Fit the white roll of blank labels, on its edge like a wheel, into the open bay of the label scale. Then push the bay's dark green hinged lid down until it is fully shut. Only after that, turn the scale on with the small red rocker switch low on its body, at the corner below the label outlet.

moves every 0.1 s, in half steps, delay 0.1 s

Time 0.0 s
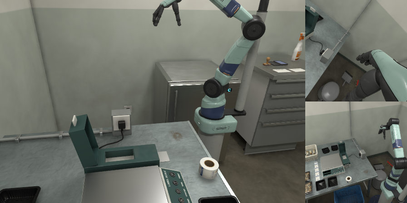C527 R519533523500600500401500483096t515488623i521606624m504606625r487607622l472604602e624535523

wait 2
Ri501500500r500489501l500498501
Ri502500500m501500500r500458494l502476507
Ri502500500m502500500r502437467l506446496
Rm502500500r503450448l507439468
Rl505462455
Rl501489465
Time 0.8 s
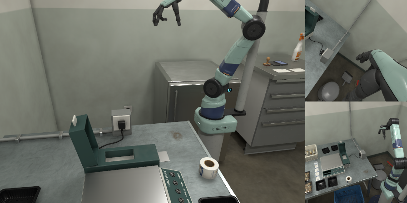C527 R519533523500600500401500483096t515488623i523606624m506606625r490540580l478541586e624535523

Rl500500486
Rr500501495l501500495
R505514475501496509500l501501497
R511534434505488521500r500500498l501500498
R516554397507480532500r500500499l500501499
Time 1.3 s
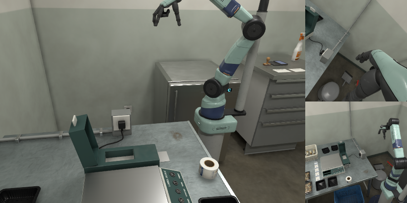C527 R519534522498600500402498482096t515488623i523606624m506606625r490540567l479538561e628537521

R520564377509476538500e600558451
R519568373508476540500
R521568372509476542500
R520570374509476542500
R521570372508476540500e582562482
